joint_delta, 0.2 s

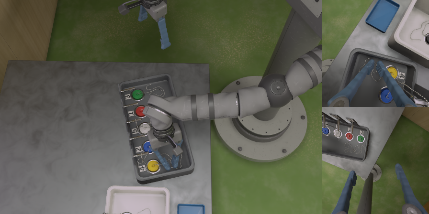R joints 97 34 -86 89 137 -121 93, 568 -164 236, 0 0 -100, 8 -100 0, 124. L joints 76 5 -79 34 88 -111 -36, 721 211 40, 8 39 -92, 98 -19 0, 8. Camera 905 540 1278, -19 -39 -90, -87 49 -3

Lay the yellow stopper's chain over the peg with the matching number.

R499499500497500500499500 L495494497484491517487501
